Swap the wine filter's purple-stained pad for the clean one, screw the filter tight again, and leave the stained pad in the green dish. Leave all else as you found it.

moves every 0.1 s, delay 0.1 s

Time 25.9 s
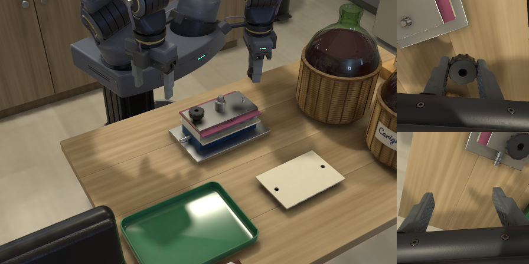C541 R474672485499600500572501431075e422589538 L534687523499600499503501600034e526599596

R531507498499554500500 L509528522500555500500
R530508498500553500493 L508531518500553500500
R529508498500552499500 L506531515500546500500
R529508498499552499495 L504530513500539500500
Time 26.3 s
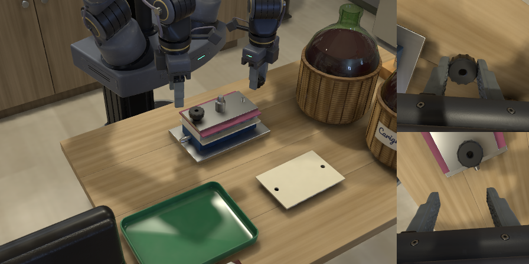C541 R487675484500600501502501400060e433591533 L537701531499600500572500570034e535601598

R525506499499544500500 L502523508500524500500
R519504499500533500500 L501515503500508500516
R510502500500519500500 L500508501
R502500501500506500500 L500502501499500499500
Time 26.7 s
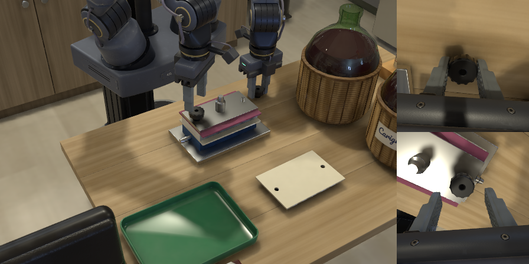C541 R496678483500600501455501411055e440592531 L538708533499600500585501553034e538604597

hold
L499499501500500500500
L500499501
R500499501
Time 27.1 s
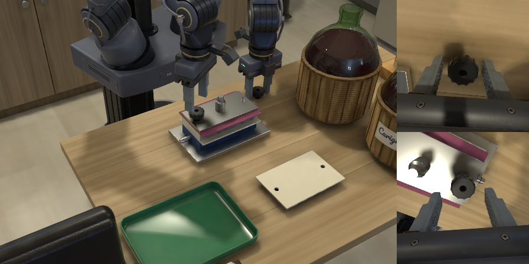C541 R496678483500600501453501412055e440592531 L538708533500600500585500553050e538604597

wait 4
R500498502
hold
hold
hold
R500506500499500500500 L500486501
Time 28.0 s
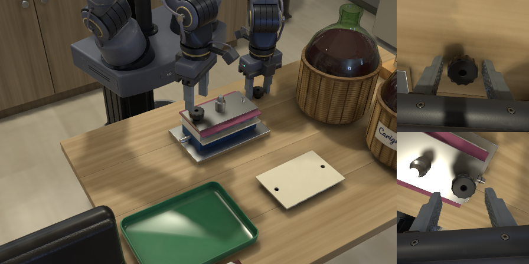C541 R496677484500600501453501412055e440592531 L538708533500600500585500553050e538604597

R500513500 L500472501
R499517501 L500461500
R499518501 L499458500
R500516500 L500462501
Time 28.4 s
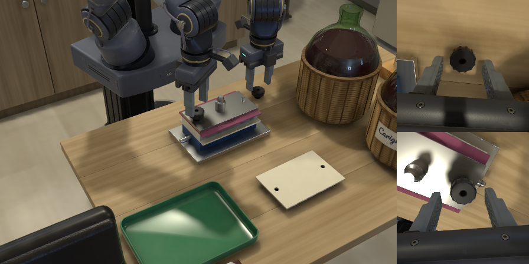C541 R496683483500600500453500412055e442593530 L538696533500600500585500553050e536599603

R500514501 L500471501
R500508501 L500484501
R500502501499500499500 L499494501
hold
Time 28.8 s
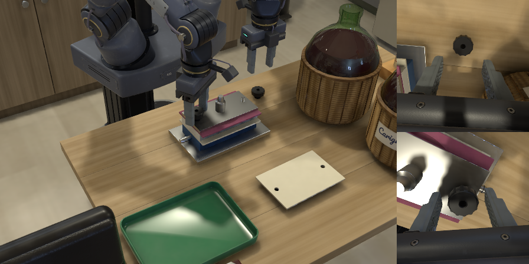C541 R496688483500600500453500412055e443594529 L538686533500600500585500553050e535597606

R500498501500500500467
R500499501
hold
hold
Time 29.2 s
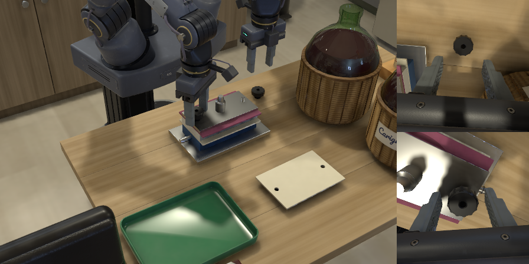C541 R496688483500600500453500412053e443594529 L538686533500600500585500553050e535597606

hold
hold
hold
hold
R500499501500477500500
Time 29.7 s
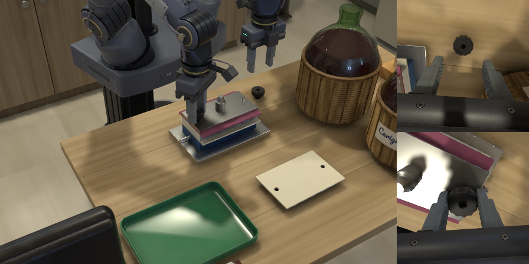C541 R496688483500600500453500412035e443594529 L538686533500600500585500553050e535597606

R500499501500454500500
R500499501500444500500e490504491
R500499501500443500500
R500499501500444500500
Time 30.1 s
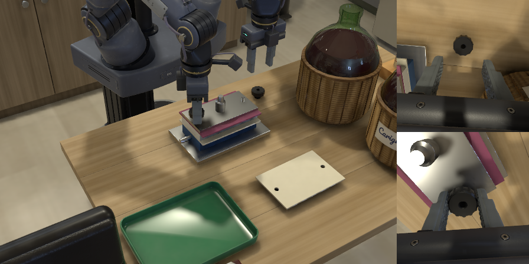C541 R496688483500600500526500403035e440595526 L538686533500600500585500553050e535597606

R500499501500444500500
R500499501500443500500
R500499501500444500500
R500499501501444500500
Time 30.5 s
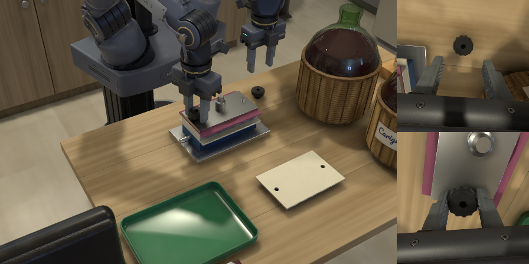C541 R496688483500600500589500454035e437596524 L538686533500600500585500553050e535597605

R500499501501443500500
R500499501500443500500e492507490
R500499501500444500500
R500499501500443500500
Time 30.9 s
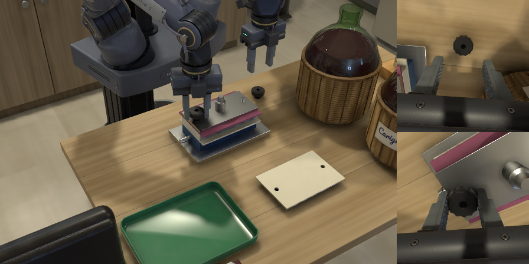C541 R496688483500600500593500536035e434599520 L538686533500600500585500553050e535597605

R500499501500444500500
R500499501500444500500
R500499501500444500500
R500499501500445500500
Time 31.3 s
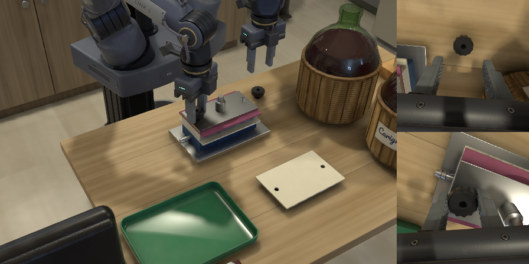C541 R496688483500600500545500589035e432600518 L538686533500600500585500553050e535597605

R500499501500444500500
R500499501500444500500e493509490
R500499501500443500500
R500499501500443500500
